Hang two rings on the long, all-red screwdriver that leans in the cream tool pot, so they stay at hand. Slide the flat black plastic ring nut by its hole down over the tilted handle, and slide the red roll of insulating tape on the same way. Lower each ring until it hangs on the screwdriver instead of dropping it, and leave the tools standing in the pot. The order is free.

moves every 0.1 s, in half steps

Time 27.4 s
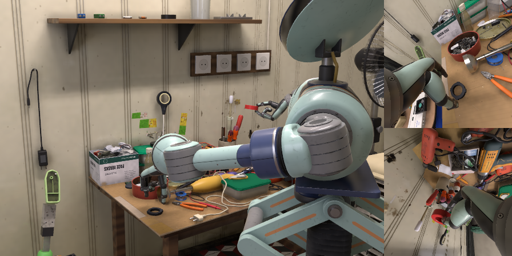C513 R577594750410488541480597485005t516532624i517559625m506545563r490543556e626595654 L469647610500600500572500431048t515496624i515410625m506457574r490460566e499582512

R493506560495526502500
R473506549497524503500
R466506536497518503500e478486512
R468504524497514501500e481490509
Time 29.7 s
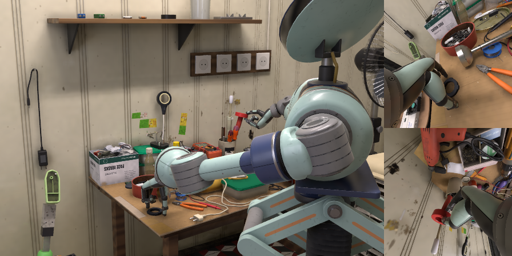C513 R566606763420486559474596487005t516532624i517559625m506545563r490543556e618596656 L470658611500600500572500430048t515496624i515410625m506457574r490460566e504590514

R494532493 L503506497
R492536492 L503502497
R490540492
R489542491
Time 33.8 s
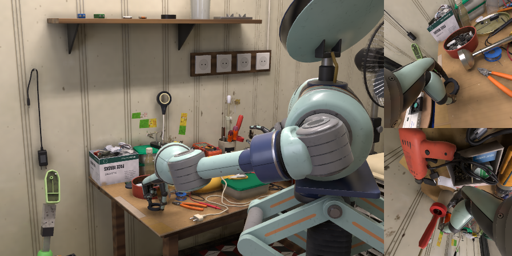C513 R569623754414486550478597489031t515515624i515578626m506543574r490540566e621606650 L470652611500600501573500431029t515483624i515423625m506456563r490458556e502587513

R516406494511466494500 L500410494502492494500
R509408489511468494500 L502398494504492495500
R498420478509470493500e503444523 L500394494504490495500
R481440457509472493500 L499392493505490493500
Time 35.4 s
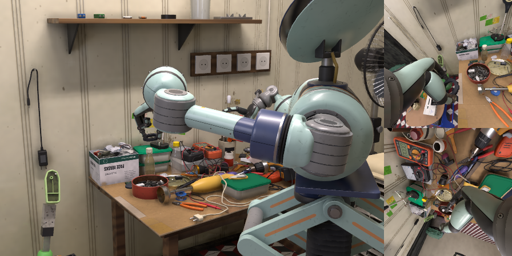C513 R534595697402499480499600498031t515515624i515578626m506543574r490540566e626608647 L467590606511599512585497447029t515483624i515423625m506456563r490458556e494548504

R439490416504480495500
R440490415503478497500e482482518
R440488415502480496500
R442488415502480494500
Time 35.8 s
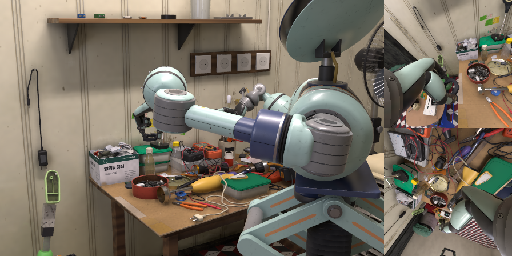C513 R520593678406503466503600501031t515515624i515578626m506543574r490540566e624606649 L467590606511599512585497447029t515483624i515423625m506456563r490458556e494548504

R440488415503480497500
R441488417503480497500
R441490417504480495500
R440488415504480495500
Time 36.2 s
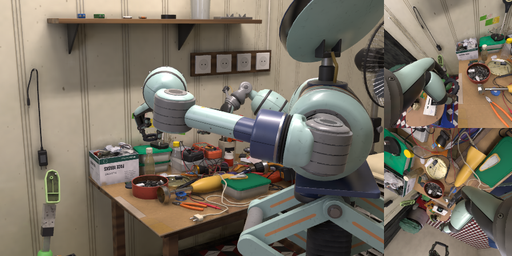C513 R507592659412507453506600504031t515515624i515578626m506543574r490540566e618600654 L467590606511599512585497447029t515483624i515423625m506456563r490458556e494548504

R440488415503480497500
R446488421502482496500
R452490428502484496500
R457492432503484497500
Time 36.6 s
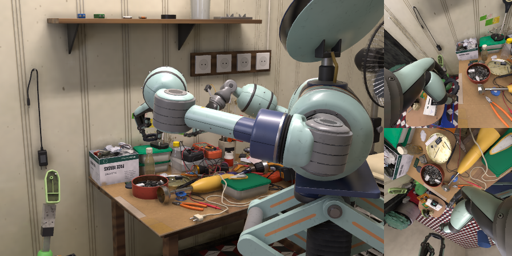C513 R495590641420511441509599507031t515515624i515578626m506543574r490540566e609590660 L467590606511599512585497447029t515483624i515423625m506456563r490458556e494548504

R455494436503484497500
R455494440502486496500e405522495
R453496437503484497500
R451498436503482497500
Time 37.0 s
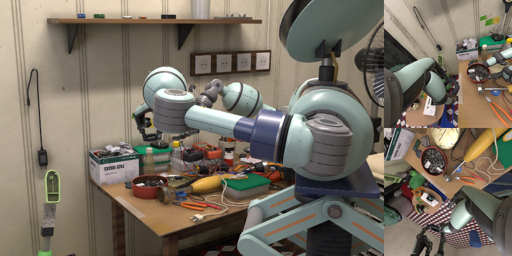C513 R485589627428515432511599510031t515515624i515578626m506543574r490540566e593590661 L467590606511599512585497447029t515483624i515423625m506456563r490458556e494548504

R457500447503484497500
R470502464503490499500
R486502481500494500500
R495500491
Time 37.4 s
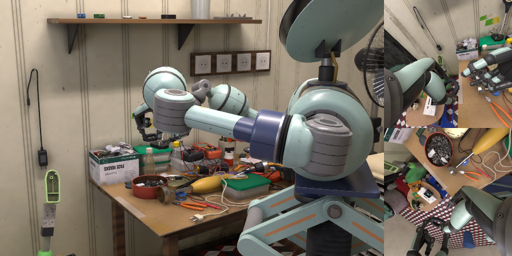C513 R478590618435517426511599513031t515515624i515578626m506543574r490540566e581593658 L467590606511599512585497447029t515483624i515423625m506456563r490458556e494548504

R501498498500500500500
hold
hold
hold
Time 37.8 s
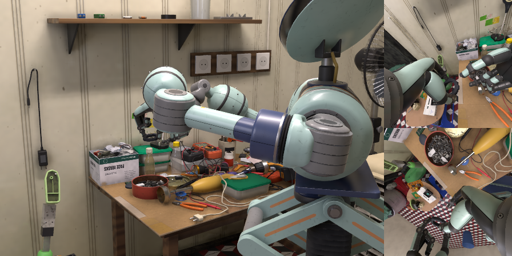C513 R477590618435517426511598513031t515515624i515578626m506543574r490540566e580593658 L467590606511599512585497447029t515483624i515423625m506456563r490458556e494548504

hold
hold
R504498502
hold
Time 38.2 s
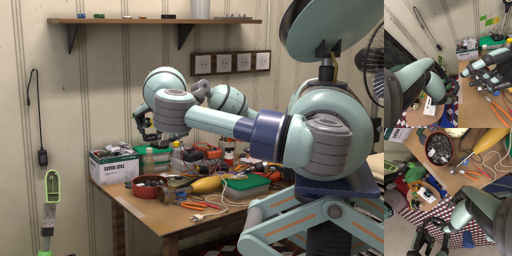C513 R477590618435517426511599513031t515515624i515578626m506543574r490540566e580593658 L467590606511599512585497447029t515483624i515423625m506456563r490458556e494548504

hold
hold
R497498492t500504500i500496500
R492496484t500505500i500495500
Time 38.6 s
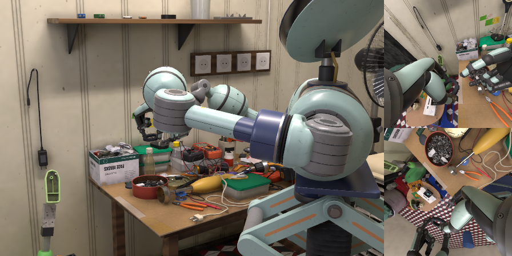C513 R477590617435517426511599513030t515516624i515578626m506543574r490540566e580593658 L467590606511599512585497447029t515483624i515423625m506456563r490458556e494548504

R485494474t500505500i500495500
R482492471t500504500i500495500
R486492477498500499500t500504500i500495500
R493496486t500504500i500494500
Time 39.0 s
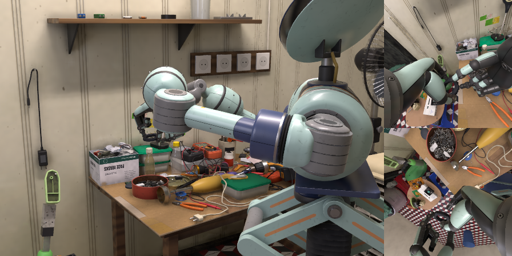C513 R473589612435517426512599512021t515521624i515571626m506543574r490540566e574594656 L467590606511599512585497447029t515483624i515423625m506456563r490458556e494548504

Rt500504500i500494500
Rt500504500i500494500
R503498499t500504500i500494500
Rt499504500i500494500
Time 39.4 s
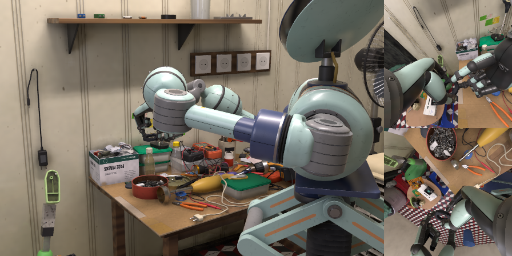C513 R473589612435517426512599512013t515526624i515564626m506543574r490540566e573594655 L467590606511599512585497447029t515483624i515423625m506456563r490458556e494548504

Rt499504500i500494500
Rt500505500i501494500
Rt500505500i500499500
Rt500505500
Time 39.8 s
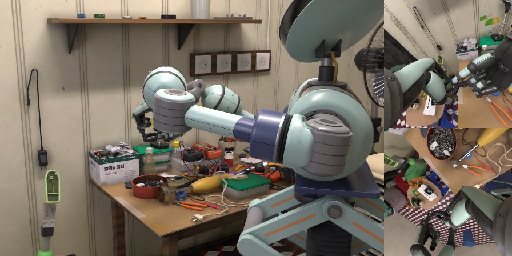C513 R473589611435517426512599512005t515531624i516559626m506543574r490540566e573594655 L467590606511599512585497447029t515483624i515423625m506456563r490458556e494548504

Rt500505500
Rt500505500
Rt500505500
Rt500505500
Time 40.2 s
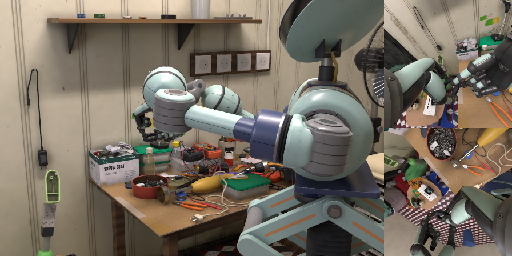C513 R473589612435517426512599512000t515537625i515560626m506543574r490540566e573594655 L467590606511599512585497447029t515483624i515423625m506456563r490458556e494548504

Rt500505500
Rt500502499i501495499
Rt501508497i502487496m500500498r500500498
Rt501514494i503481493m500500497r500500497
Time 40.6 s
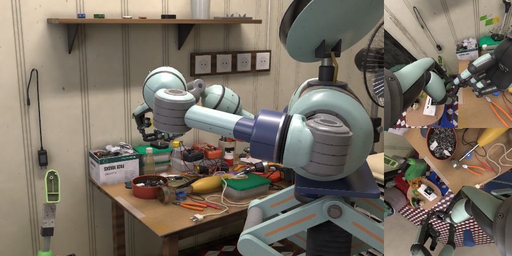C513 R473589612435517426512599512000t515539625i516560626m506543574r490540566e573594655 L467590606511599512585497447029t515483624i515423625m506456563r490458556e494548504

Rt502517493i503481492m500500497 Lt501487498i502514498r500499500
Ri503482493m500500497r500500497 L503498499t500496500i501505500
Rm500500497r500500497 Lt500501500i500499500r500501500
Rm500500497 L503498499r500501500
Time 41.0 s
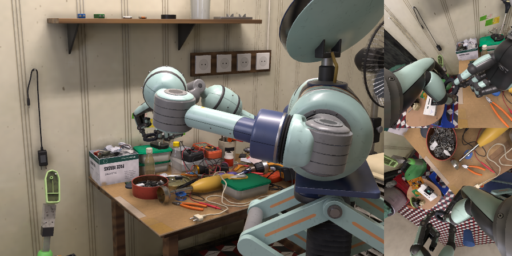C513 R473589611435517426512599512000t515540624i516558626m507544570r490541561e573594655 L467590606511599512585497447030t515484624i515422626m506456563r490457556e494548505

Rm500500497r500500497 L503496497i500499500
R507496505 L500490494t500501500
R514494512m500500497r500501497 L496484490t500503500i500497500
R526494526499502502500 L491472485t500507500i500494500m500501503r500501503
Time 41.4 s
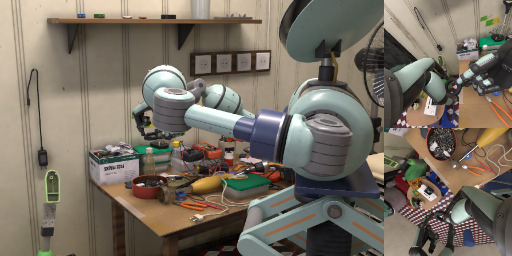C513 R474588613435517426512599512000t515540624i516558626m507544567r490541558e575594656 L466588605511599512585497447033t515486624i515421626m506456563r490458556e493547504

R535494541499506502500m500500497r500501498 L487464479t500509500i500491500m500500506r500501505e499482491
R545492560498510504500 L481458473t500508500i500492500m500500506r500502506e499472487
R554492574497514503500 L473452465m500500506r500501506
R559494583494520504500m500501498r500501499 L470454462m500500505
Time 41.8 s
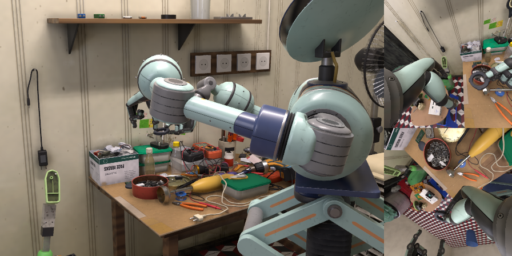C513 R481587623431515430511599511000t515540624i516558626m507544564r490542556e589590660 L462581601511599512585497447046t515495624i515412626m506456569r490460562e493541499

R561494588494522504500e583476513 L469460461m500500504r500500503
R561494584496520505500e572484504 L473466465
R557496578496520505500e551512493 L476472468
R556498579496522505500e537534485 L482478475
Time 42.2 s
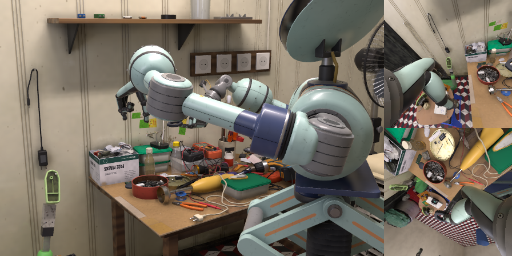C513 R493585643419510442508600505000t515540624i516558626m507545562r490543556e608586662 L455572592511599512585497447048t515496624i515411626m506456574r490460566e492538494

R558498585494522504500e529544482 L486484481
R561496588494524504500 L494488489
R561496588494524504500 L500494494
R560494590494524504500
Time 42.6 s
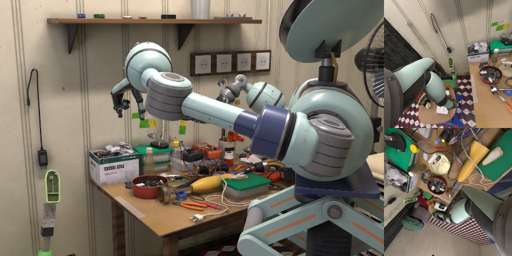C513 R505584663410505457506600500000t515540624i516558626m507545562r490543556e615596657 L453570590511599512585497447048t515496624i515411626m506456574r490460566e491537492

R560496590493524506500
R559496587493524506500
R560498590494524504500
R561498588496524505500
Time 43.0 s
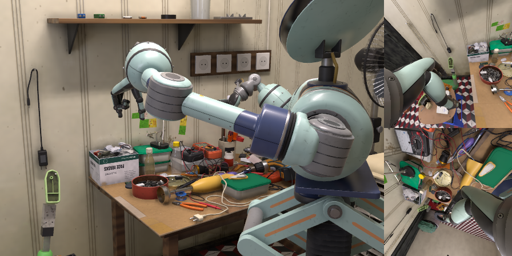C513 R516583681404500471502600496000t515540624i516558626m507545562r490543556e619601653 L453570590511599512585497447048t515496624i515411626m506456574r490460566e491537492

R563500587496524505500
R569504583494524504500
R571508579494524504500
R574512578494524504500
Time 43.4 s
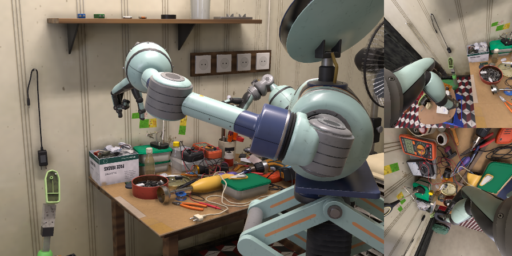C513 R531583702401496491496600492000t515540624i516558626m507545562r490543556e622603651 L453570590511599512585497447048t515496624i515411626m506456574r490460566e491537492

R575514575496524505500
R575514575496526505500
R575514575494526504500
R575512575494524504500
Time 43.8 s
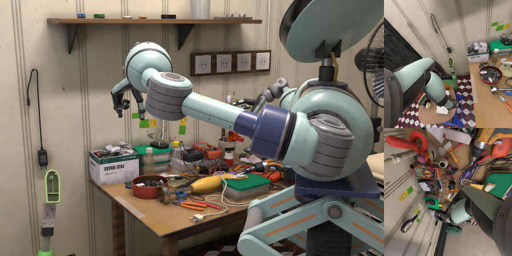C513 R547586720401492509491599489000t515540624i516558626m507545562r490543556e624604650 L453570590511599512585497447048t515496624i515411626m506456574r490460566e491537492

R575512575496524505500
R575512575496524505500
R575512575496526505500
R575512575494526504500
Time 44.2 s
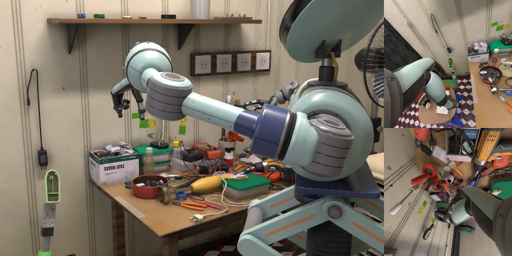C513 R563589737404489526485598487000t515540624i516558626m507545562r490543556e625601652 L453570590511599512585497447048t515496624i515411626m506456574r490460566e491537492

R574512576494526504500
R563512574496526505500
R543512568496526505500
R518510562496524505500
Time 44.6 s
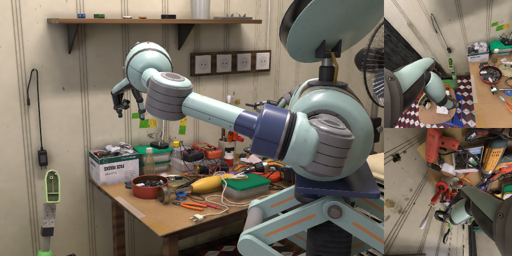C513 R576592754411487543479597487000t515540624i516558626m507545562r490543556e624593656 L453570590511599512585497447048t515496624i515411626m506456574r490460566e491537492

R489508554494524504500
R471506544495522502500
R465504531497518503500
R473502519499512502500
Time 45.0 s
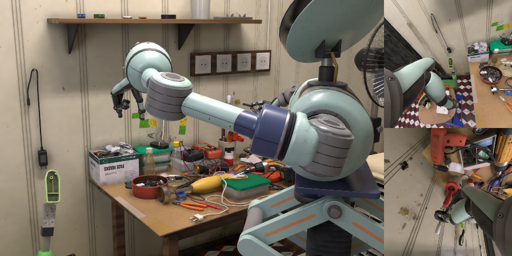C513 R572593764419486557474596487000t515540624i516558626m507545562r490543556e619590659 L453570590511599512585497447048t515496624i515411626m506456574r490460566e491537492

R485500509499506502500
hold
hold
hold
R501500498
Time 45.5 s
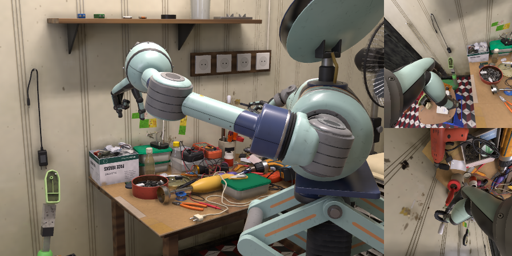C513 R570593766420486559473595487000t515540624i516558626m507545562r490543556e617590659 L453570590511599512585497447048t515496624i515411626m506456574r490460566e491537492

hold
R499502497
R498506495
R494516493501500498500
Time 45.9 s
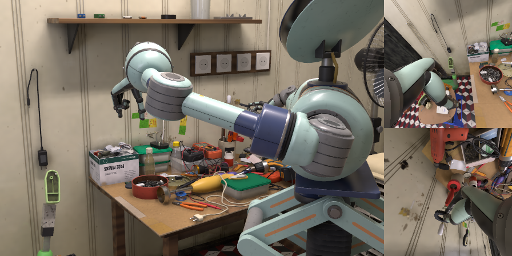C513 R569594765420486559473596487000t515540624i516558626m507545562r490543556e617590659 L453570590511599512585497447048t515496624i515411626m506456574r490460566e491537492

R492522492
R490528492501500498500
R490530494
R490532494
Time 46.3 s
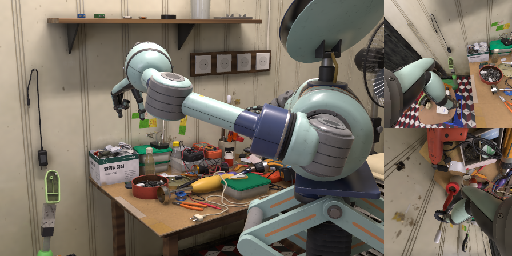C513 R567600764420487559475596488000t515540624i516558626m507545562r490543556e617594657 L453570590511599512585497447048t515496624i515411626m506456574r490460566e491537492

R492532492
R492530492
R492530492
R492534492499500497500
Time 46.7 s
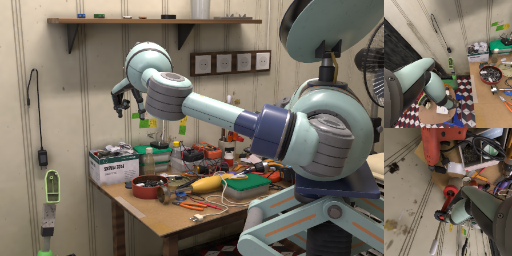C513 R565607763420486559475596488000t515540624i516558626m507545562r490543556e615598656 L453570590511599512585497447048t515496624i515411626m506456574r490460566e491537492

R492538492e490508498
R492542492e490508498
R494542493498500499500
R494540493496498494500
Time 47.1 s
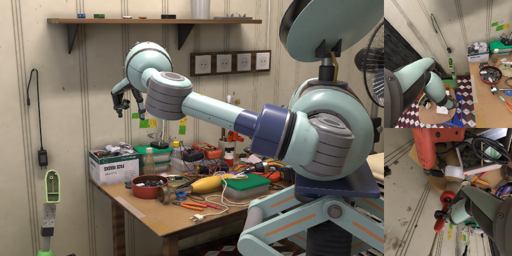C513 R562616762420488559476596487000t515540624i516558626m507545562r490543556e615600654 L453570590511599512585497447048t515496624i515411626m506456574r490460566e491537492

R494532493494496489500
R496526494490496487500
R499520497488496486500
R502514496490496487500
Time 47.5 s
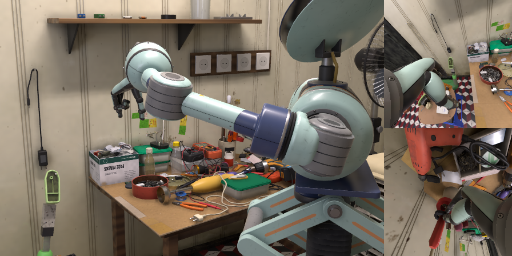C513 R561623762418499557485597480000t515540624i516558626m507545562r490543556e613597657 L453570590511599512585497447048t515496624i515411626m506456574r490460566e491537492

R502506496495496491500
R502502496498498495500
hold
Rt503517494
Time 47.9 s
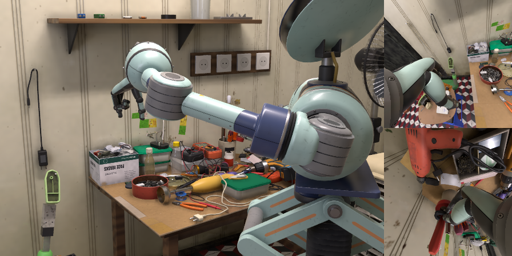C513 R561624762417504556490597478000t515540624i516558626m507545562r490543556e612595658 L453570590511599512585497447048t515496624i515411626m506456574r490460566e491537492

hold
hold
hold
R500500494
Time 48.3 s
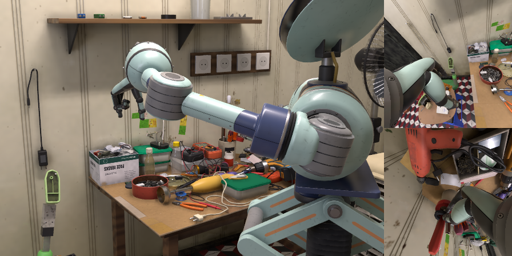C513 R561624762417504556490597478000t516540624i516558626m507545562r490543556e612595658 L453570590511599512585497447048t515496624i515411626m506456574r490460566e491537492

hold
hold
hold
Rt501509497i501491497
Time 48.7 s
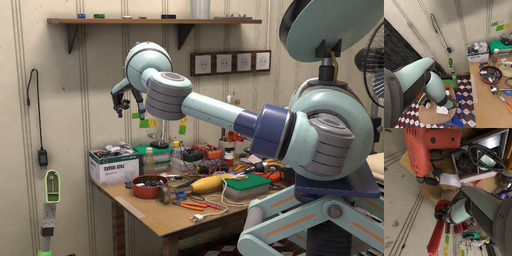C513 R561625761417504556490597478000t516540624i516558626m507545562r490543556e612595657 L453570590511599512585497447048t515496624i515411626m506456574r490460566e491537492

R503496497t500501500i500499500
R504494495t500499500i500501500
R504494495
R509496493t500499499i500500499
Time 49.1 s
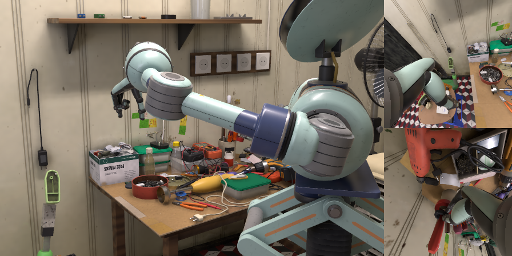C513 R561624761417504556490597478000t515538625i516560626m507545562r490543556e613596657 L453570590511599512585497447048t515496624i515411626m506456574r490460566e491537492

R515494491t500499500i500501500
R521494487t500495500i499505500m500500501r500500501
R525494482t500491500i499507500m500500502r500498505
R530486480501496503500i500505500m500499507r500499505
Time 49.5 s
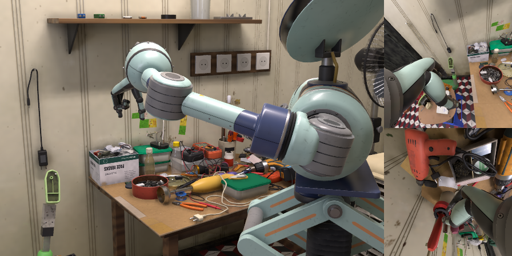C513 R566623758417504555490597478009t515532624i515565626m507545564r490541559e617598655 L453570590511599512585497447048t515496624i515411626m506456574r490460566e491537492

R533472479505492504500i500501500m500497506r500499505
R527452483509486504500m499499507r500499505
R522434488511478505500m499501504r500499505
R518412492515472506500m500501504
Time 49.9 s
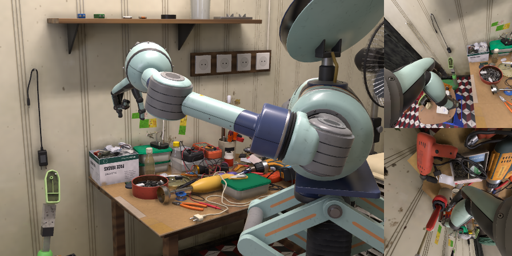C513 R571611755410498544490598483011t515528624i515566626m506544572r490540565e621597654 L453570590511599512585497447048t515496624i515411626m506456574r490460566e491537492

R518408494517472507500
R515412495517472507500m500500502
R512426496513476505500
R510444498509484504500
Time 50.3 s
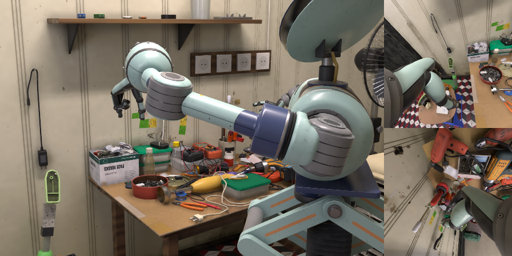C513 R573593753404490526488599492011t515528624i515565626m506544574r490540566e620584660 L453570590511599512585497447048t515496624i515411626m506456574r490460566e491537492

R508462497507490503500
hold
R503494497500498500500
hold
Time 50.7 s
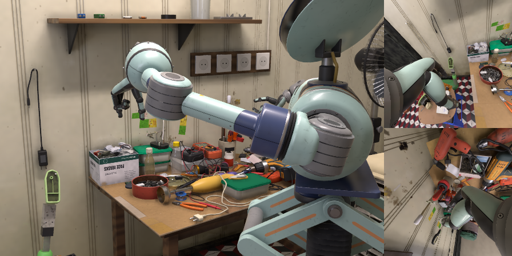C513 R574590753403489522487599493011t515528624i515565626m506544574r490540566e620580661 L453570590511599512585497447048t515496624i515411626m506456574r490460566e491537492

hold
hold
R503500499
hold
hold
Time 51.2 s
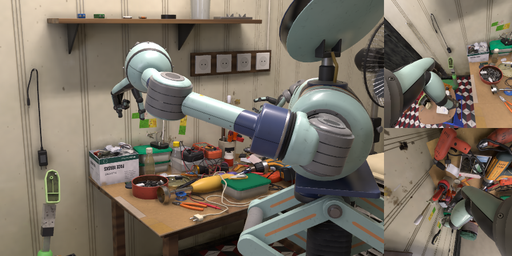C513 R574590753403489522487599493011t515528624i515565626m506544574r490540566e619579661 L453570590511599512585497447048t515496624i515411626m506456574r490460566e491537492

hold
hold
hold
hold
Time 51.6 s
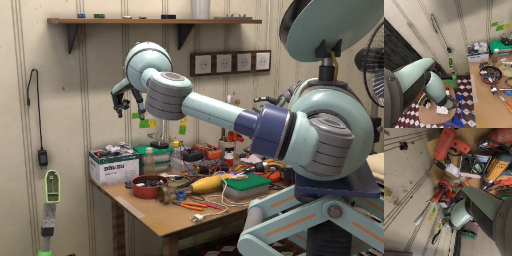C513 R574590753403489522487599493011t515528624i515565626m506544574r490540566e619579661 L453570590511599512585497447048t515496624i515411626m506456574r490460566e491537492

hold
hold
hold
hold
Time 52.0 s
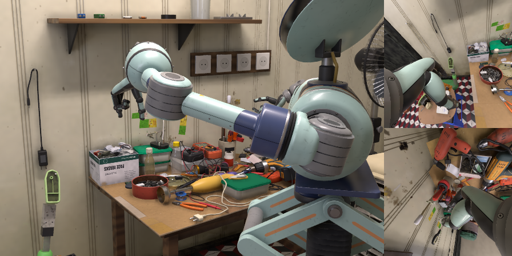C513 R574590753403489522487599493011t515528624i515565626m506544574r490540566e619579661 L453570590511599512585497447048t515496624i515411626m506456574r490460566e491537492

done
